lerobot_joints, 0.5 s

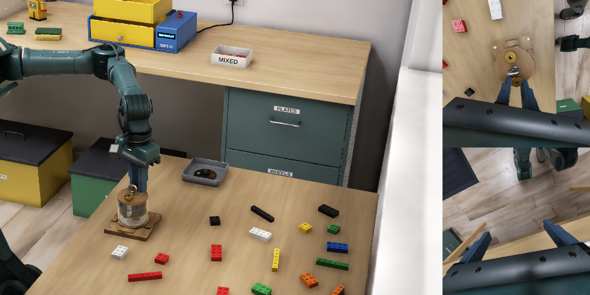R joints 97 64 -83 129 -79 98 -115, 341 -239 165, 0 0 -100, 0 100 0, 110. L joints 92 36 -92 84 -89 90 -58, 529 188 103, 1 1 -100, -96 28 -1, 21. Torso joints 281. Base. Camera 1274 -1007 946, -36 81 -46, 90 43 5
{"right_j1.pos": 96.9, "right_j2.pos": 64.5, "right_j3.pos": -83.1, "right_j4.pos": 129.0, "right_j5.pos": -79.4, "right_j6.pos": 98.3, "right_j7.pos": -114.6, "right_grip.pos": 100, "left_j1.pos": 91.7, "left_j2.pos": 36.1, "left_j3.pos": -91.6, "left_j4.pos": 84.2, "left_j5.pos": -89.3, "left_j6.pos": 89.6, "left_j7.pos": -58.5, "left_grip.pos": 19, "t1.pos": 280.9, "forward.pos": 0.0, "left.pos": 0.0, "turn_left.pos": 0.0}

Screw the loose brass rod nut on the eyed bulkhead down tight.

{"right_j1.pos": 96.9, "right_j2.pos": 64.5, "right_j3.pos": -83.0, "right_j4.pos": 129.0, "right_j5.pos": -79.4, "right_j6.pos": 98.3, "right_j7.pos": -114.5, "right_grip.pos": 100, "left_j1.pos": 91.3, "left_j2.pos": 35.7, "left_j3.pos": -91.0, "left_j4.pos": 83.2, "left_j5.pos": -89.1, "left_j6.pos": 90.1, "left_j7.pos": -83.8, "left_grip.pos": 0, "t1.pos": 280.9, "forward.pos": -0.1, "left.pos": 0.1, "turn_left.pos": 0.0}
